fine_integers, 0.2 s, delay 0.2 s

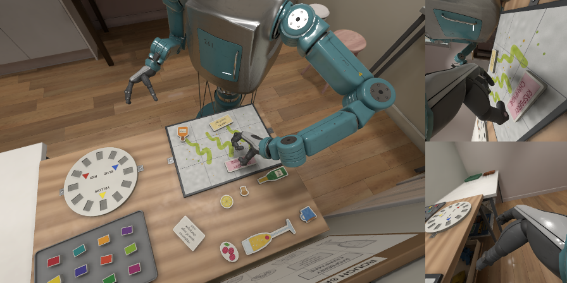R 445 -191 44, 62 51 -59, 58 -81 -9, 96, tips 15 -12 123, 21 106 124, 4 106 125. L 449 260 49, 44 -35 -83, 63 78 0, 29, tips 16 -17 107, 16 -77 108, 6 -44 74. Base. Camera 734 329 676, -40 -23 -89, -53 84 2
44505,-19119,4446,-24225,-7114,-11771,9600,1503,-1199,12308,2122,10562,12426,404,10632,12533,44889,25982,4918,8504,24179,-2612,2864,1583,-1672,10666,1602,-7680,10766,602,-4393,7413,0,0,0

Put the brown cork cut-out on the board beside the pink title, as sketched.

44513,-19115,4439,-24223,-7112,-11772,9600,1500,-1198,12309,2123,10560,12426,403,10630,12534,50570,32912,4616,9811,23752,-3008,2928,1573,-1668,10657,1573,-7693,10709,603,-4389,7450,10,-13,1
